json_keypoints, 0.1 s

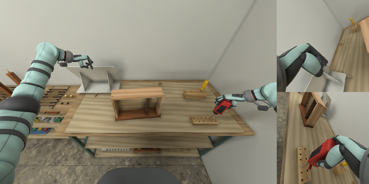R 448 -507 223, -4 8 -100, 71 71 3, 35, tips 5 16 103, 19 62 105, 3 65 105. L 644 300 376, 17 -30 -94, -67 66 -33, 0, tips 18 -37 68, 15 -40 105, 5 -37 63. Base. Head 0 42. Camera 86 -2 683, 73 0 -68, 0 -100 0
{"right": {"points": [452.8, -516.5, 342.4, 429.0, -526.7, 222.1, 467.6, -488.0, 223.6], "thumb": [4.5, 16.1, 103.3], "index": [19.2, 62.0, 105.3], "middle": [3.5, 64.8, 105.3]}, "left": {"points": [624.0, 336.1, 488.2, 637.6, 306.9, 372.2, 651.0, 293.6, 378.8], "thumb": [18.0, -37.3, 67.5], "index": [14.8, -40.2, 104.7], "middle": [4.9, -36.9, 62.6]}, "base": [0.0, 0.0, 0.000], "head": [-0.001, 0.732]}

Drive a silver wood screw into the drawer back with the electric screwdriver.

{"right": {"points": [452.8, -516.4, 343.5, 434.1, -521.4, 223.4, 462.4, -493.3, 224.4], "thumb": [17.5, 58.1, 84.3], "index": [17.2, 37.0, 96.3], "middle": [3.5, 46.8, 99.3]}, "left": {"points": [623.9, 336.3, 488.1, 637.6, 307.0, 372.2, 651.0, 293.7, 378.8], "thumb": [18.3, -37.3, 67.2], "index": [14.8, -40.0, 104.8], "middle": [4.7, -36.6, 62.8]}, "base": [-0.1, 0.1, 0.000]}
